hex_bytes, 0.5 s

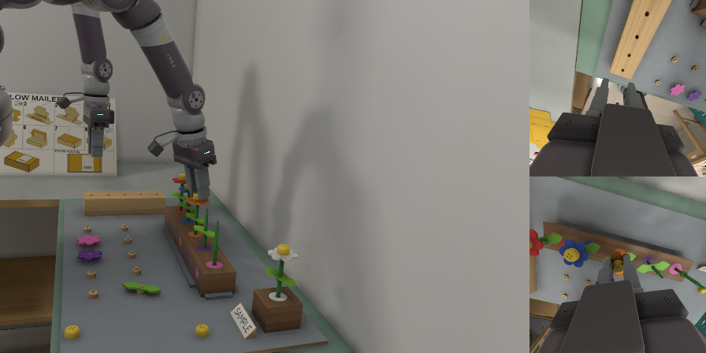R -120 327 1091, 17 97 17, 71 0 -70, 21. L -440 310 1330, 0 100 -1, 51 0 -86, 33. Base. Camera 491, 2 25 97, 100 -10 0

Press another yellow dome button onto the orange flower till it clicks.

7B57F988E800800800FFF7F87FF7FD800800800A6F800800800
